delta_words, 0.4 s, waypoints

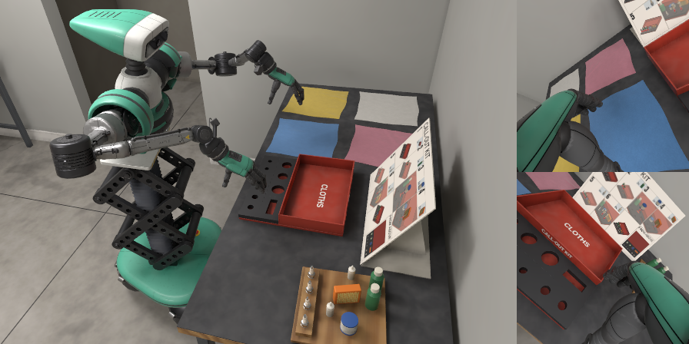R -88 822 960, 0 100 0, 100 0 -10, 96, tips 15 -12 123, 21 106 124, 4 106 125, -13 107 122, -28 104 102. L 63 785 1397, 0 100 0, -100 0 10, 96, tips 15 12 123, 21 -106 124, 4 -106 125, -13 -107 122, -28 -104 102. Base. Camera 975, -3 63 78, 100 5 0

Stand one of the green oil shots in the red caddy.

R right 1 L right 1 down 1 B500393561
